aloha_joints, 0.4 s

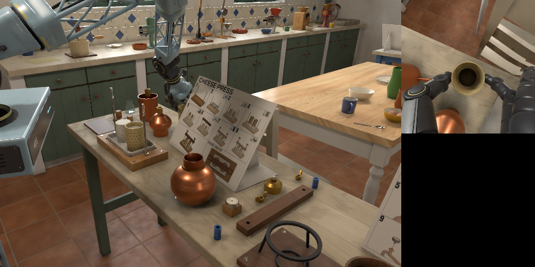R joints -16 63 42 96 81 -28 -15, 651 595 86, 35 35 -87, 71 -70 0, 65, tips 0 -46 176, 30 121 160, 0 43 178, -30 125 157. Torso joints 584. Camera 336 -713 580, 26 87 -42, 96 -28 0
[-0.287, 1.094, 0.728, 1.668, 1.417, -0.489, -0.259, 0.43, 0.000, -0.046, 0.176, 0.030, 0.121, 0.160, 0.000, 0.043, 0.178, -0.030, 0.125, 0.157, 0.584]

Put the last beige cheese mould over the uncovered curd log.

[-0.283, 1.076, 0.736, 1.671, 1.449, -0.494, -0.284, 0.32, 0.000, -0.032, 0.174, 0.030, 0.111, 0.168, 0.000, 0.023, 0.174, -0.030, 0.113, 0.166, 0.585]
